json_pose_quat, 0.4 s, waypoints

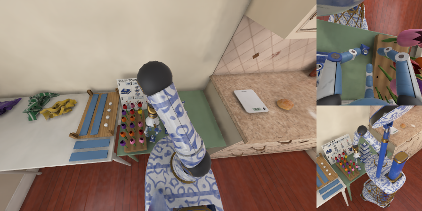R 280 174 146, -39 12 -92, 31 95 -1, 47, tips 0 -32 147, 27 16 147, -27 16 147. Base. Camera 12 146 866, 57 -4 -82, -7 -100 0
{"arm": {"position": [0.280, 0.174, 0.146], "rotation": [0.204, -0.156, -0.966, -0.028], "gripper": 0.047, "thumb": [0.000, -0.032, 0.147], "index": [0.027, 0.016, 0.147], "middle": [-0.027, 0.016, 0.147]}, "base": [0.000, 0.000, 0.000]}

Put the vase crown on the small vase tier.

{"arm": {"position": [0.278, 0.177, 0.136], "rotation": [0.206, -0.144, -0.967, -0.033], "index": [0.027, 0.015, 0.147], "middle": [-0.028, 0.016, 0.147]}}
